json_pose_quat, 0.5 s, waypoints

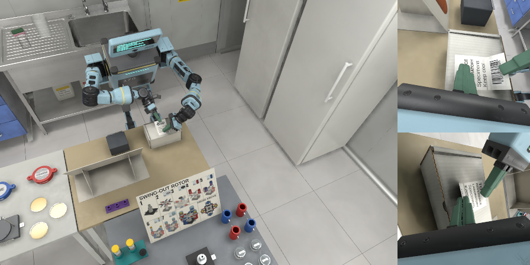R 542 22 120, 68 29 -67, 70 -2 71, 0. L 628 26 114, -15 -73 -67, -98 21 -1, 0. Base. Camera 1697 -305 1483, -55 30 -78, 43 90 5
{"right": {"position": [0.542, 0.022, 0.120], "rotation": [0.172, 0.612, 0.679, 0.368], "gripper": 0.000}, "left": {"position": [0.628, 0.026, 0.114], "rotation": [0.312, 0.575, -0.711, 0.259], "gripper": 0.000}, "base": [0.000, 0.000, 0.000]}

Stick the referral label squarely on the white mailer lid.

{"left": {"position": [0.629, 0.026, 0.103], "rotation": [0.313, 0.575, -0.711, 0.258]}}
